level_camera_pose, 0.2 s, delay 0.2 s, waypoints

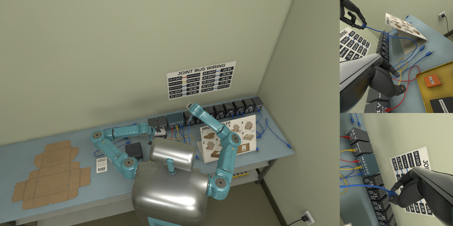R 115 1155 934, 38 90 21, -49 0 87, 3, tips 14 34 124, 20 58 126, 7 45 63. L -124 1299 809, 0 100 0, -87 0 -49, 15, tips 15 -26 124, 15 -68 125, 6 -43 74. Base. Camera 1492, -4 78 63, 100 5 0
R529789484538590521451500587003t500500500i500500500m500500500 L469825452500600500413500451015t500500500i500500500m500500500 B500500500

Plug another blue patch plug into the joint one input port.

R529789484537590522450500586000t505518494i499481493m500499501 L469825452500600500412500452016t500501500i500501500m500500499 B512466571
